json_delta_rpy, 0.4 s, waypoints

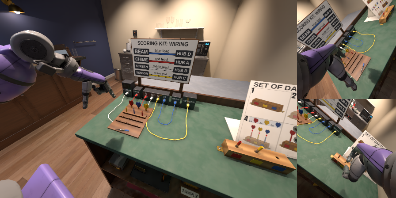R 439 -201 217, 0 0 -100, 95 30 0, 5, tips 18 32 106, 18 62 107, 7 44 74, -10 40 66. L 359 379 218, 0 1 -100, -95 30 0, 70, tips 15 12 123, 15 -102 125, 6 -43 74, -10 -40 66. Base. Head 30 33. Camera 168 44 438, 72 43 -54, 51 -86 0

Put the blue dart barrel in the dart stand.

{"right": {"position": {"x": 0.6, "y": 0.6, "z": -0.2}, "thumb": {"thumb_x": 0.1, "thumb_y": 0.7, "thumb_z": -0.1}, "index": {"index_x": -0.3, "index_y": -0.5, "index_z": -0.4}, "middle": {"middle_x": 0.0, "middle_y": -0.3, "middle_z": -0.3}, "ring": {"ring_x": 0.0, "ring_y": 0.6, "ring_z": -0.4}}, "left": {"position": {"x": 0.6, "y": 0.6, "z": -0.5}, "thumb": {"thumb_x": 0.0, "thumb_y": 0.1, "thumb_z": 0.2}, "index": {"index_x": 0.0, "index_y": -3.9, "index_z": -1.5}, "middle": {"middle_x": -0.1, "middle_y": -0.1, "middle_z": -0.2}, "ring": {"ring_x": 0.0, "ring_y": 0.0, "ring_z": -0.6}}, "base": {"forward": 11.1, "left": 61.0, "turn_left": 1.4}}
